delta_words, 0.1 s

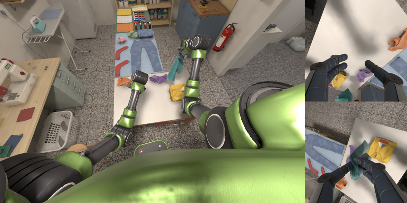R 220 533 653, 1 94 34, 55 28 -79, 0, tips 0 -12 144, 12 2 147, -12 5 146. L -100 686 475, 7 99 12, -62 -5 78, 41, tips 0 29 145, 12 -28 146, -12 -28 147. Base. Head -14 63. Camera 1771, 0 89 45, 100 0 0

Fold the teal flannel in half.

R right 1 tipaway 0t500525486i500479488m500479489 L right 1 tipaway 0 close 1t500500500i500500501m500500500 B518540477
